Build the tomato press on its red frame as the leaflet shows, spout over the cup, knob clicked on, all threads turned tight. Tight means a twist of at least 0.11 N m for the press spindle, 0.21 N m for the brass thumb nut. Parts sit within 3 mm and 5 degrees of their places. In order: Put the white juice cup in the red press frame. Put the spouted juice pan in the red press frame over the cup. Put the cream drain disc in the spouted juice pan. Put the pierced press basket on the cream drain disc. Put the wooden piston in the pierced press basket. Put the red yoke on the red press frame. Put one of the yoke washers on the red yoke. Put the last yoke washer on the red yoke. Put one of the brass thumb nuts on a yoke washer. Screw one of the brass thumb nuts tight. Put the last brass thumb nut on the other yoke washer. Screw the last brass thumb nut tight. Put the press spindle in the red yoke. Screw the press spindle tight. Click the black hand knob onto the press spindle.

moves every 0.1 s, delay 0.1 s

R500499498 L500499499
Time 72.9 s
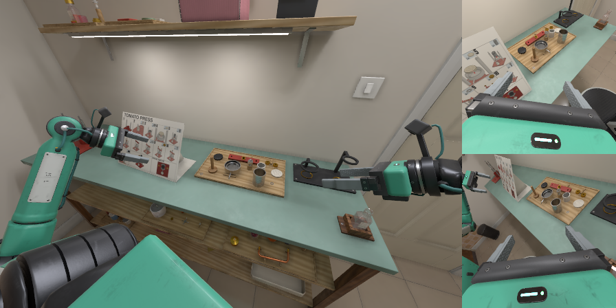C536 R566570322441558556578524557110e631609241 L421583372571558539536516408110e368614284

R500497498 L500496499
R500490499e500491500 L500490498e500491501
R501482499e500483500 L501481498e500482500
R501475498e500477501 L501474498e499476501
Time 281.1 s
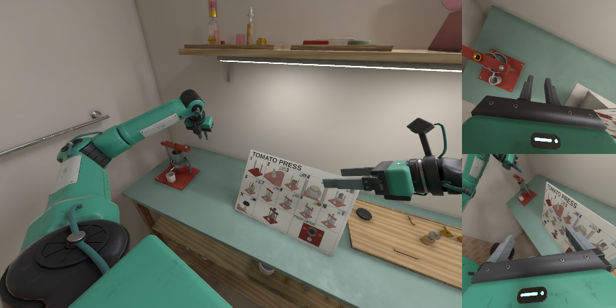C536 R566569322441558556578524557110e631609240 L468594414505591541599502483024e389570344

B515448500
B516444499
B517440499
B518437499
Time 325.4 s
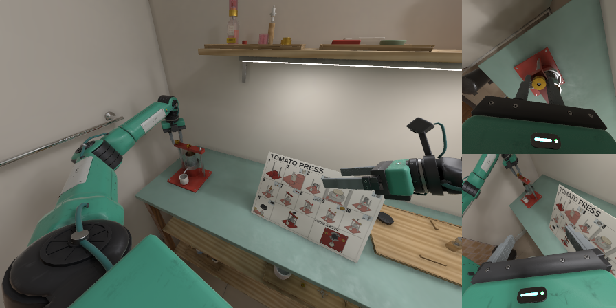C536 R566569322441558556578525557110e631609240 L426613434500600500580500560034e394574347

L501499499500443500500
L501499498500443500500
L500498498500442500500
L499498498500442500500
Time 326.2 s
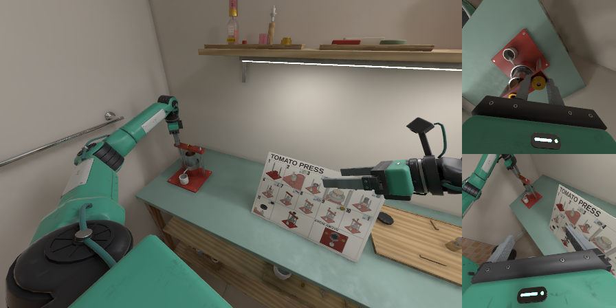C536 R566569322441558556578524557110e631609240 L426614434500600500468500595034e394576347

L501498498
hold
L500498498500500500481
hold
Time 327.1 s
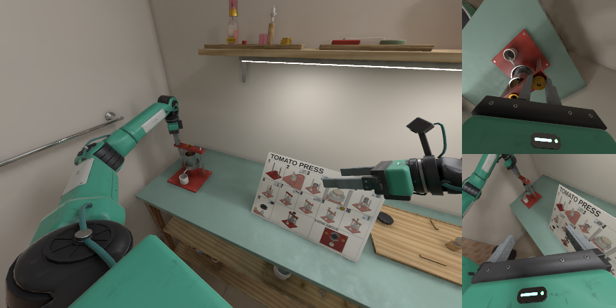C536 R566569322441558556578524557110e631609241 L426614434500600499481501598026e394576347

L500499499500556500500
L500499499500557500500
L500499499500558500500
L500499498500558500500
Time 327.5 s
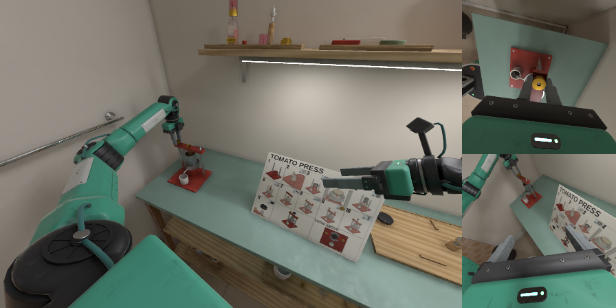C536 R566569322441558556578524557110e631609241 L426614434500600499559501581026e394575347

L500499498500557500500
L500499498500557500500
L500499498500558500500
L500499498500558500500
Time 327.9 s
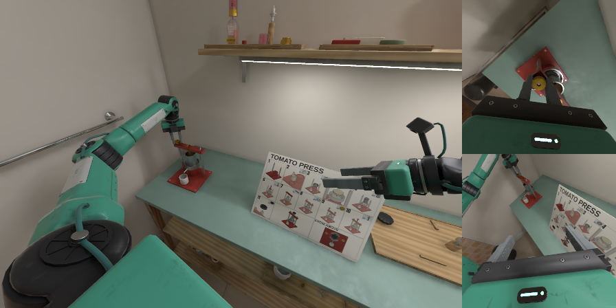C536 R566569322441558556578525557110e630609240 L426614434499600500599501510026e394574347

L500499498500557500500
L500499498500557500500
L499499498500557500500
L499499498500557500500
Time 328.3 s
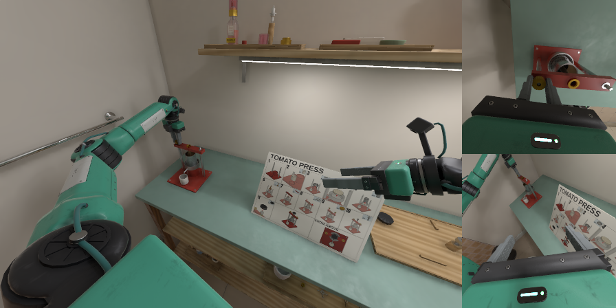C536 R566569322441558556578525557110e630609240 L426614434499600500574500433026e393573347

L499499498500557500500
L499499498500558500500
L499499499499558500500
L499499499499557500500
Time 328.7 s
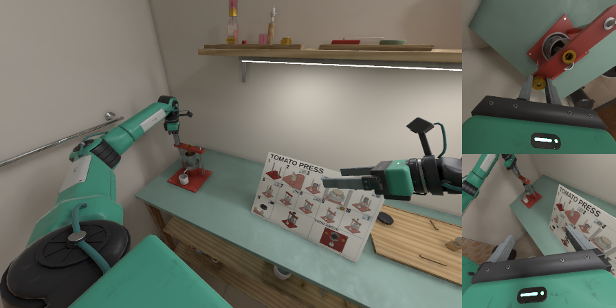C536 R566569322441558556578525557110e630609241 L426614434500600500499500400026e393573347

L499499499500557500500
L499499499500557500500
L499499499500557500500
L499499499500545500510
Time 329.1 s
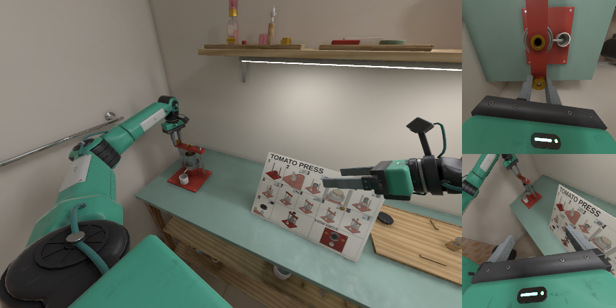C536 R566569322441558556578524557110e630609241 L426614434500600500426500433026e393572347

L499499499500523500507
hold
hold
L501498498500487500500
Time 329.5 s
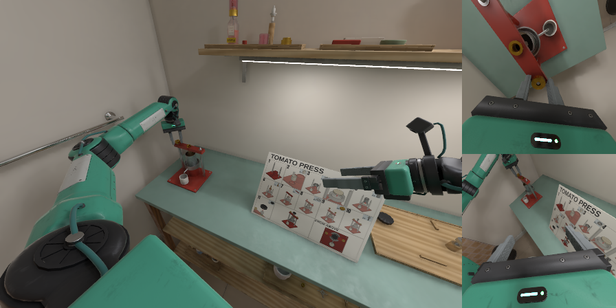C536 R566569322441558556578524557110e631609240 L426614433500600499409500459033e393572347

L501498498500465500500
L500498499500449500500
L500498499501443500500
L500499499500443501500
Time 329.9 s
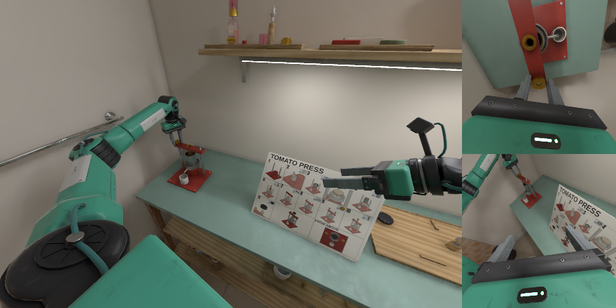C536 R566569322441558556578524557110e631609240 L426614434500600499443499418033e393572347

L500499498500443501500
L501498498500443500500
L501498498501442500500
L500499498501442500500
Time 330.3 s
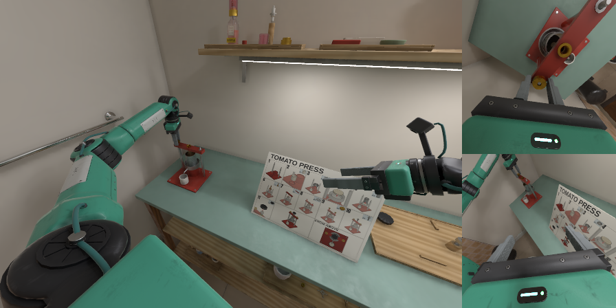C536 R566569322441558556578525557110e631609240 L426614434500600499522499403033e393573347

L500499498500443500500
L500498499500443500500
L501498499500443500500
L501498498500443500500
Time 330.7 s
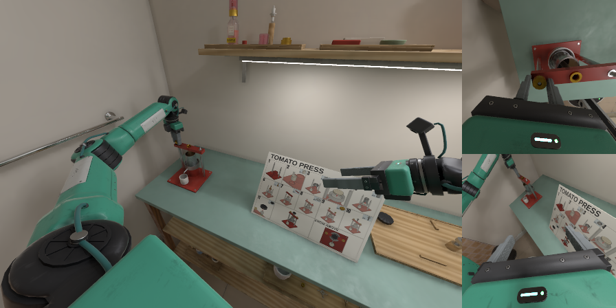C536 R566569322441558556578524557110e631609240 L426614434500600499587500452033e394574347

L500498498500443500500
L500499499500443501500
L500499499500442501500
L501498498501442500500
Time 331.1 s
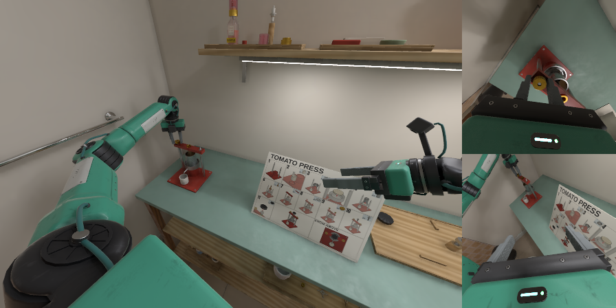C536 R566569322441558556578524557110e631609240 L426614434500600499595501532033e395575347

L500498498501443500500
L499498498500443500500
L500499499500443500500
L501499499500443500500
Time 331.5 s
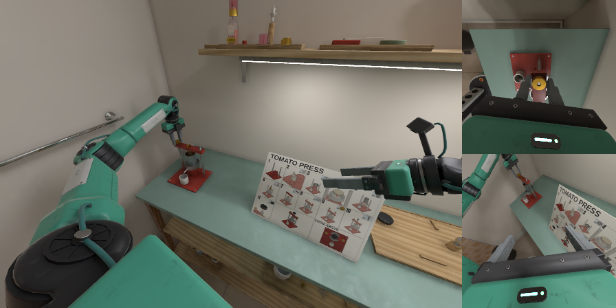C536 R566569322441558556578524557110e631609240 L426614434500600500539500592033e394576347

L501499498500443500500
L500498498500455500500
L500498498500477500500
hold
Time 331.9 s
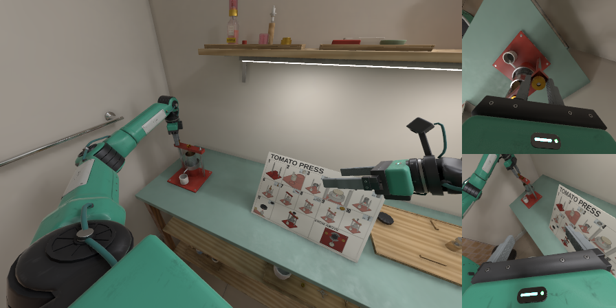C536 R566569322441558556578525557110e631609240 L426614434500600500470500595033e395577347

hold
L500499499500500500481
hold
hold
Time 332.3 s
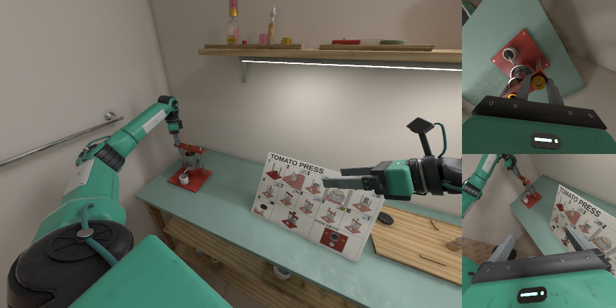C536 R566569322441558556578524557110e631609241 L426614434500600499468500595027e395577347

hold
L500499499500504500500
L500499499500522500500
L500499499500542500500
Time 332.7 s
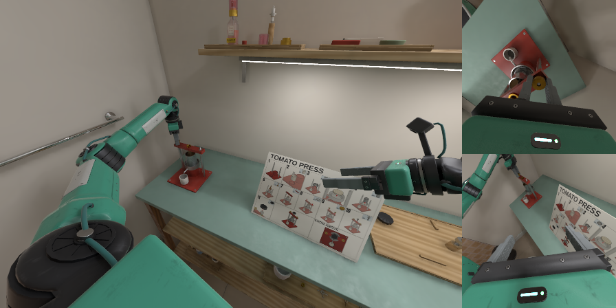C536 R566569322441558556578524557110e631609241 L426614434500600499473501596027e395577347

L500499499500552500500
L500499499500554500500
L500499499500554500500
L500499499500554500500
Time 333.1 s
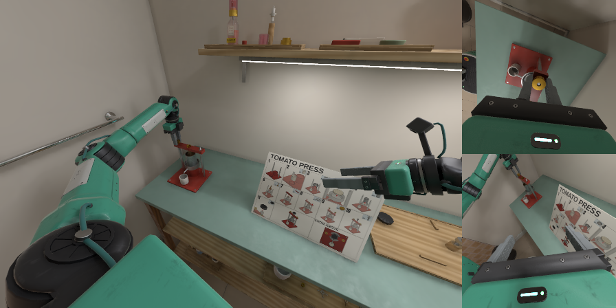C536 R566569322441558556578524557110e631609241 L426614434500600499546501589027e395576347

L500499498500554500500
L500499498500554500500
L500499498500554500500
L500499498500553500500
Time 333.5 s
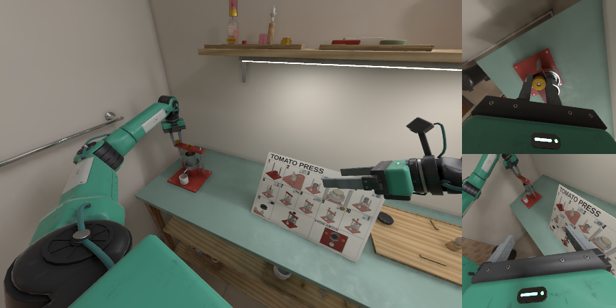C536 R566569322441558556578525557110e631609240 L426614434499600500595501530027e394575347

L500499498500553500500
L500499498500554500500
L500499498500554500500
L499499498500554500500
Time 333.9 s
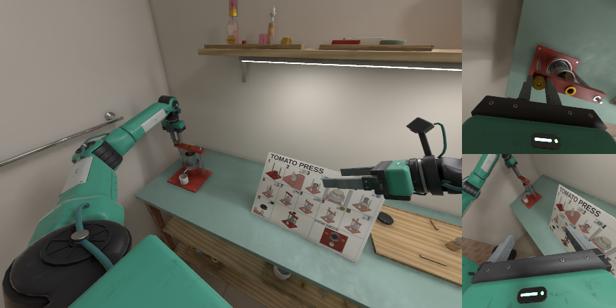C536 R566569322441558556578525557110e630609240 L426614434499600500589501454027e394574347

L499499498500554500500
L499499498500552500500
L499499498499543500500
L499499498499534500500
